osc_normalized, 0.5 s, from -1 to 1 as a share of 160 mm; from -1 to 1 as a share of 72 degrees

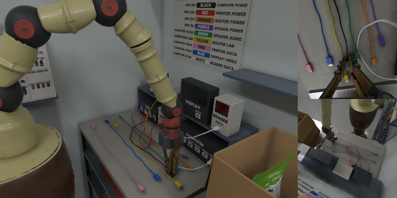R 558 -190 22, -2 -7 -100, 99 -12 -1, 11. Base. Camera 85 -756 660, 50 77 -40, 84 -54 0

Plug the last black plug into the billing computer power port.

[0.003, 0.012, 0.608, 0.006, -0.004, 0.290, 1.00, 0.000, 0.000, 0.000]
